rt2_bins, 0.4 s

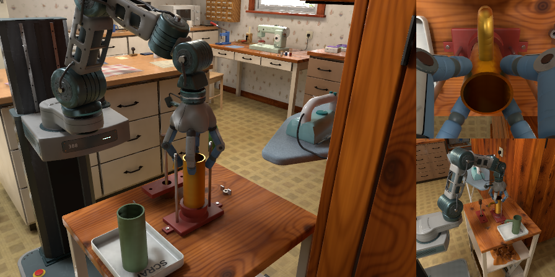R 576 162 173, 0 0 -100, 66 75 0, 53, tips 0 -34 156, 36 0 157, 0 38 157, -36 0 157. Camera 1190 -279 564, -72 57 -40, 62 79 2

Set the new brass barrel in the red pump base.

0 128 128 140 128 128 128 136 128 119 129 136 128 128 128 136 128 120 128 128
